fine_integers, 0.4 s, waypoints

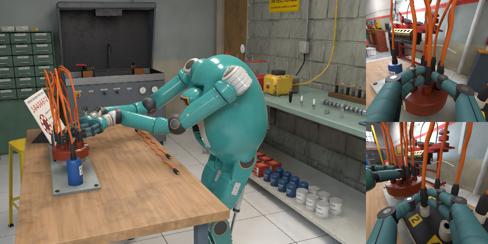R 710 -64 128, 64 76 -12, 76 -64 4, 10, tips 0 -19 145, 12 7 146, -12 7 147. L 697 84 159, 82 57 -10, 58 -82 4, 9, tips 0 16 145, 12 -10 146, -12 -11 145. Base. Camera 816 1705 595, -33 -91 -25, -94 35 -1
70953,-6354,12814,-18176,-8806,-16381,962,0,-1936,14473,1151,740,14557,-1152,731,14667,69708,8367,15869,-19727,-6629,-18117,945,0,1573,14457,1151,-1047,14595,-1152,-1117,14507,0,0,0

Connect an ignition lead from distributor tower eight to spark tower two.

71100,-6372,11907,-18207,-8838,-16351,0,0,650,13172,1151,-1751,13061,-1151,-1154,13676,69851,8339,14859,-19782,-6630,-18051,43,0,-841,13232,1152,1298,13350,-1151,522,13761,-3,7,0
